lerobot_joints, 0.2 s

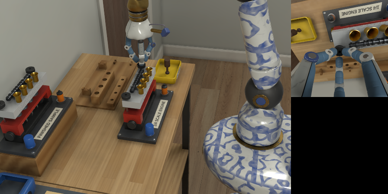R joints 7 8 -1 96 0 76 -59, 461 -56 162, 0 0 -100, 63 78 0, 14, tips 0 -15 147, 13 8 147, -13 7 147. Torso joints 428. Base. Camera 105 1057 872, 24 -77 -60, -96 -26 -5
{"j1.pos": 7.1, "j2.pos": 7.8, "j3.pos": -1.2, "j4.pos": 96.2, "j5.pos": 0.4, "j6.pos": 75.9, "j7.pos": -59.4, "grip.pos": 10, "thumb_x.pos": 0.0, "thumb_y.pos": -14.8, "thumb_z.pos": 147.0, "index_x.pos": 12.7, "index_y.pos": 7.7, "index_z.pos": 146.9, "middle_x.pos": -13.4, "middle_y.pos": 7.1, "middle_z.pos": 147.1, "t1.pos": 428.2, "forward.pos": 0.0, "left.pos": 0.0, "turn_left.pos": 0.0}

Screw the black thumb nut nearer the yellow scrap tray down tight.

{"j1.pos": 9.1, "j2.pos": 7.9, "j3.pos": 1.1, "j4.pos": 96.1, "j5.pos": 0.1, "j6.pos": 76.0, "j7.pos": -89.1, "grip.pos": 10, "thumb_x.pos": 0.0, "thumb_y.pos": -14.9, "thumb_z.pos": 147.0, "index_x.pos": 12.4, "index_y.pos": 7.9, "index_z.pos": 147.0, "middle_x.pos": -13.1, "middle_y.pos": 7.0, "middle_z.pos": 147.0, "t1.pos": 428.2, "forward.pos": 0.0, "left.pos": 0.0, "turn_left.pos": 0.0}
